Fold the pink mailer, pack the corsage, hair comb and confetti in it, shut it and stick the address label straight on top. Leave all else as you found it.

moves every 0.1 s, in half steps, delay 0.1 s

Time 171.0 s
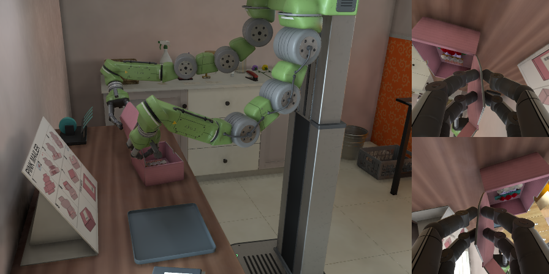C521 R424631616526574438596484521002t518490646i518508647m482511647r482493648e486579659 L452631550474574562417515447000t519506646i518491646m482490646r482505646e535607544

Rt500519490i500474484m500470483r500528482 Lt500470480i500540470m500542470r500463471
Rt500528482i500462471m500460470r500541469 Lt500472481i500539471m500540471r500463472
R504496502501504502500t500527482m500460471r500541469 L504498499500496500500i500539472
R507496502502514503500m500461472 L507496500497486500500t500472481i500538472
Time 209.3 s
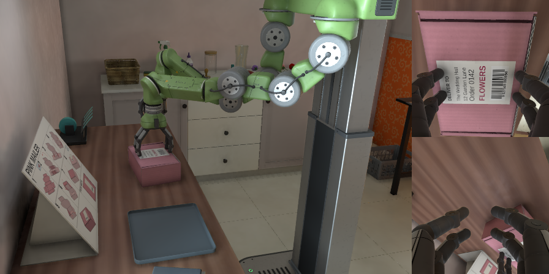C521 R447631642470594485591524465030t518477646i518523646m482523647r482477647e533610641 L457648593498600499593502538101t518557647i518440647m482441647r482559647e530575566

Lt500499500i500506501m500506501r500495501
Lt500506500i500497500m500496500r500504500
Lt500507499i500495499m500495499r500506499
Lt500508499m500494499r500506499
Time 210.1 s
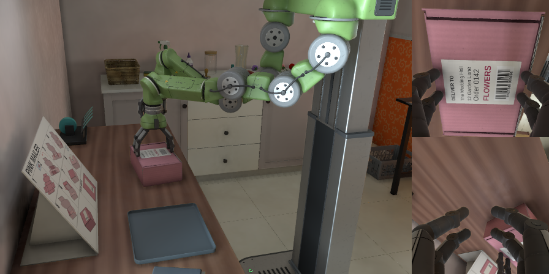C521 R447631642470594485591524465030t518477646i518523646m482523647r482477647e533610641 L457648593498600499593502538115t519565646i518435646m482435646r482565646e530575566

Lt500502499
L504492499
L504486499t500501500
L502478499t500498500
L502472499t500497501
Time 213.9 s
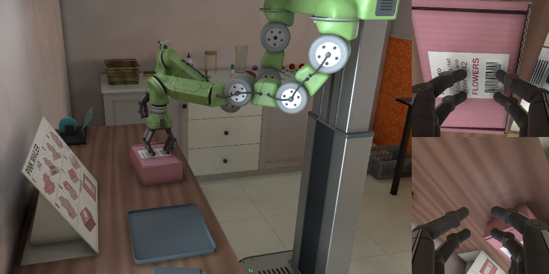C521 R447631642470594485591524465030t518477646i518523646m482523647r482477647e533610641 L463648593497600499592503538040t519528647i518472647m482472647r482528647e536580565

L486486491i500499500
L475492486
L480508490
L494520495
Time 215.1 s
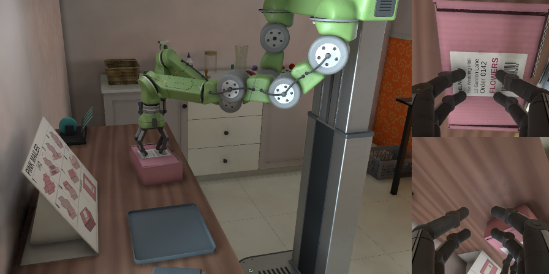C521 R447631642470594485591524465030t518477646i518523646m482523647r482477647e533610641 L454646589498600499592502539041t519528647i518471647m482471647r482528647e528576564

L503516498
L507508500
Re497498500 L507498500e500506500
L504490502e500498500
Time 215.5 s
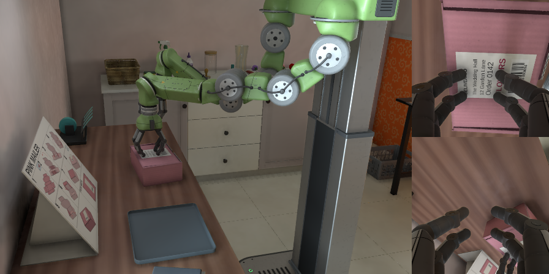C521 R448631642469594485591524465030t518477646i518523646m482523647r482477647e533610641 L454647589498600499592503538040t519528647i518472646m482472646r482528646e528576564

Re500496500 L496488515e487484509
L491492529
L495508524
L501518509
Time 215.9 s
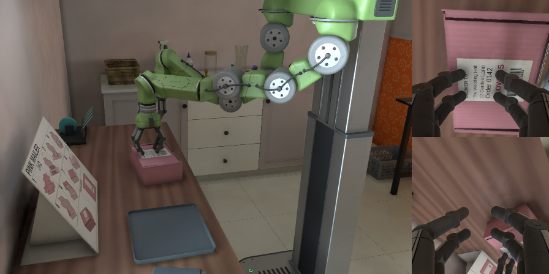C521 R447631642470594485591524465030t518477646i518523646m482523647r482477647e533609641 L452646592498600499592502538041t519528647i518471647m482471647r482528647e526574566

hold
L506508498
L506498498
L509490499
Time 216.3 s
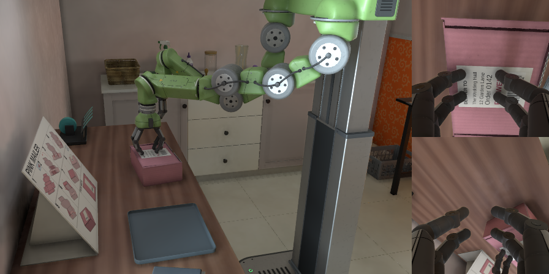C521 R447631642470594485591524465030t518477646i518523646m482523647r482477647e533609641 L452647594498600499592503538041t519528647i518472646m482472646r482528646e525573567

L521488505
L534494510
L530508508
L516518501
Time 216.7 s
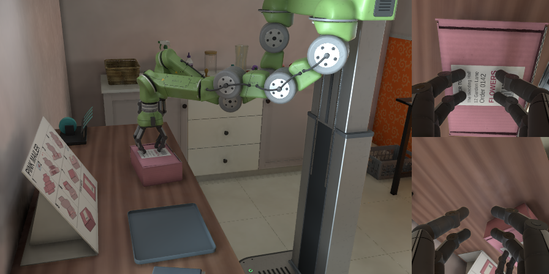C521 R447631642470594485591524465030t518477646i518523646m482523647r482477647e533609641 L456647595498600499592502538041t519528647i518471647m482471647r482528647e529577567

hold
L503508498
L503498498
L509488499
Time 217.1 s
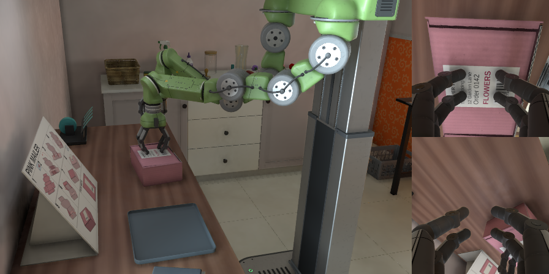C521 R447631642470594485591524465030t518477646i518523646m482523647r482477647e533609641 L456647596498600499592503538041t519528647i518472646m482472646r482529647e529577567

L522488503
L534494510
L528510507
L512518503
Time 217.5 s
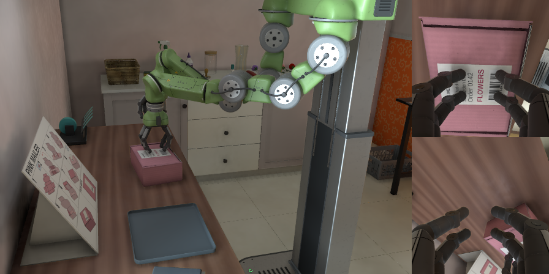C521 R447631642470594485591524465030t518477646i518523646m482523647r482477647e533609641 L460646597498600499592502538041t519528647i518471647m482471647r482529647e533578567

hold
L502506499
L503496498
L503488498
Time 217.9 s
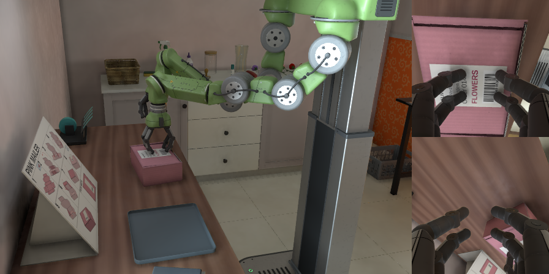C521 R447631642470594485591524465030t518477646i518523646m482523647r482477647e533609641 L461648597498600499592503538041t519528647i518472646m482472646r482529647e533579567

L503486498
hold
hold
hold
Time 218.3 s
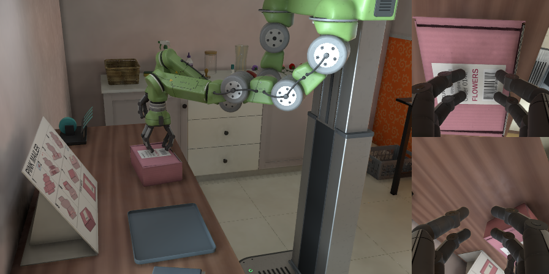C521 R447631642470594485591524465030t518477646i518523646m482523647r482477647e533609641 L461646597498600499592502538041t519528647i518471647m482471647r482529647e533579567

L503478498498500504500t500503500i500498500m500498500r500502500e507504500
L508456494497500510500t500508500i500492500m500492500r500508500e520510497
L527442480495500516500t500514500i500487500m500487500r500513500
L547440463491500519500i500488500m500488500r500513500
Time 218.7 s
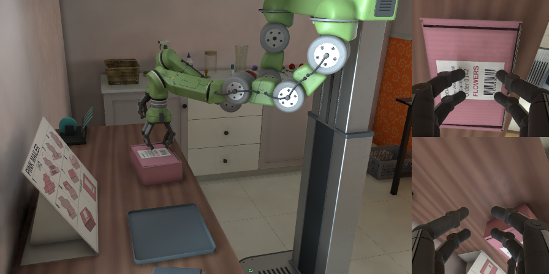C521 R447631642470594485591524465030t518477646i518523646m482523647r482477647e533609641 L462640596493600498592507538049t519533647i518468647m482467647r482532647e539581566

L562444450490500520500
L564446446491500519500i500496500r500504500
L565450443491498519500
L562454445491498519500
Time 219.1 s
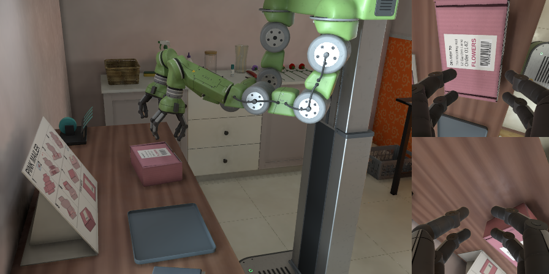C521 R447631642470594485591524465030t518477646i518523646m482523647r482477647e533609641 L472630588480598493590521537068t519542647i518458647m482458647r482543647e553587561

L551462455491498514500
L540470466493500510500
L523484481
hold
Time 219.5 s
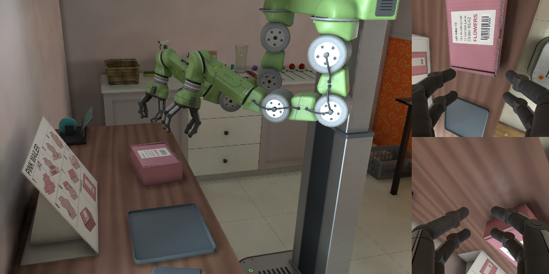C521 R447631642470594485591524465030t518477646i518523646m482523647r482477647e533609641 L483621578468594488587534536069t519542647i518457647m482458647r482543647e568591554

L502500496
hold
hold
hold
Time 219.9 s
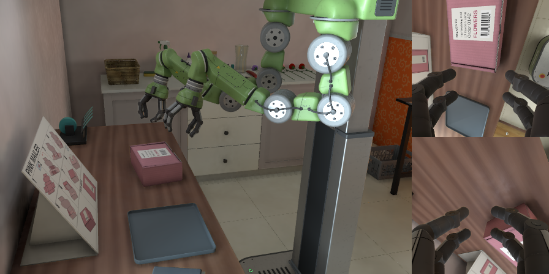C521 R447631642470594485591524465030t518477646i518523646m482523647r482477647e533609641 L483621577469594487587534536069t519542647i518457647m482458647r482543647e567591554

hold
hold
hold
hold
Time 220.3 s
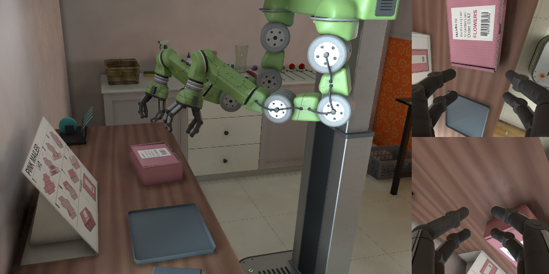C521 R447631642470594485591524465030t518477646i518523646m482523647r482477647e533609641 L483621577469594487587534536069t519542647i518457647m482458647r482543647e567591554

hold
hold
hold
hold
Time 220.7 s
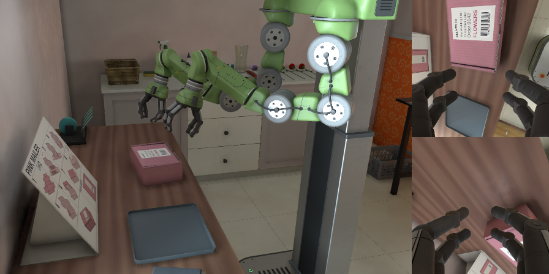C521 R447631642470594485591524465030t518477646i518523646m482523647r482477647e533609641 L483621577469594487587534536069t519542647i518457647m482458647r482543647e567591554

done
